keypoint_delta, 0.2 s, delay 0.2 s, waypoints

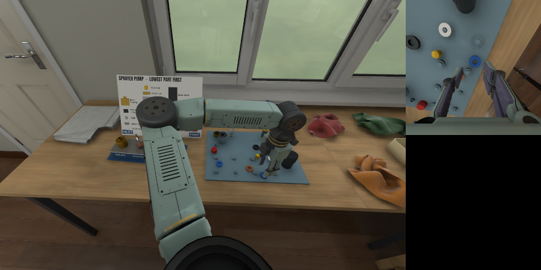R 244 523 363, 0 100 -1, 27 0 -96, 44. Base. Camera 1320, 0 69 72, 100 0 0

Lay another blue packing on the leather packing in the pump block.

R508515497502500502502500502 B500499500
